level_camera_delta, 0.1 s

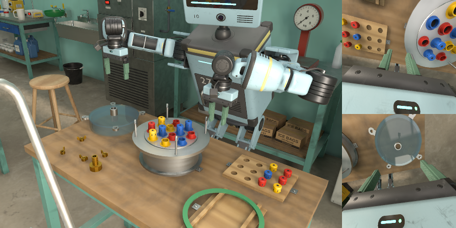R -238 426 1295, 0 100 0, -79 0 62, 110. L 171 477 949, -1 100 2, -80 -2 61, 37. Base. Camera 1522, 1 43 90, 100 -1 0

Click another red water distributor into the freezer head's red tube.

R500500500 L537517467500500500500 B500500500
